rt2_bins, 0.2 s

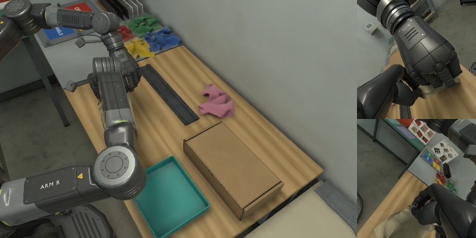R 421 53 178, 0 3 -100, 1 100 3, 0, tips 16 43 122, 20 58 125, 4 56 125, -13 51 122, -28 53 109. L 512 54 179, 0 -3 -100, 0 100 -3, 0, tips 15 -44 122, 19 -58 126, 4 -57 125, -13 -52 122, -28 -53 109. Base. Camera 278 -651 841, 36 55 -76, 84 -55 0

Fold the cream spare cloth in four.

0 126 122 147 128 128 128 255 128 128 128 128 128 128 128 128 128 128 128 128 128 128 128 126 121 147 128 128 126 255 128 128 128 128 128 128 128 128 128 128 128 128 128 128 128 128 128 128
